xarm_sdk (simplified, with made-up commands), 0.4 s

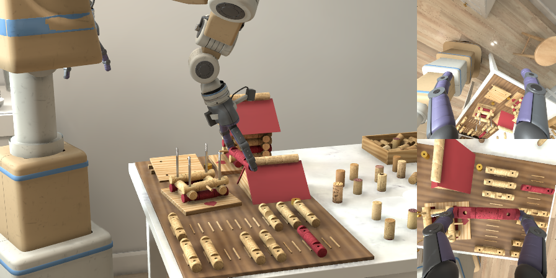R 350 -346 161, 36 -11 -93, -30 -96 0, 113, tips 0 -65 147, 0 65 147. L 299 301 270, 0 0 -100, 98 17 0, 126, tips 0 75 146, 0 -74 147. Base. Camera -611 -1517 658, 57 77 -29, 80 -60 -1
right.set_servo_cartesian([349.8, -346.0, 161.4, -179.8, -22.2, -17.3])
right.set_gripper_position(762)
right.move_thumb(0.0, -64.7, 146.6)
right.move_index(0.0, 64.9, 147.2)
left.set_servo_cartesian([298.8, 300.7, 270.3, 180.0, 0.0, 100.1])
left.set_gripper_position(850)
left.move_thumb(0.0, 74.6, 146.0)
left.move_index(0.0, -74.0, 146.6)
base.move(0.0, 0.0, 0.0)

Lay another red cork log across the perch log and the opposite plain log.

right.set_servo_cartesian([360.1, -245.7, 177.3, -179.9, -21.7, -14.3])
right.set_gripper_position(664)
right.move_thumb(0.0, -27.3, 147.0)
right.move_index(0.0, 6.8, 142.2)
left.set_servo_cartesian([299.0, 301.1, 270.2, 180.0, 0.0, 100.1])
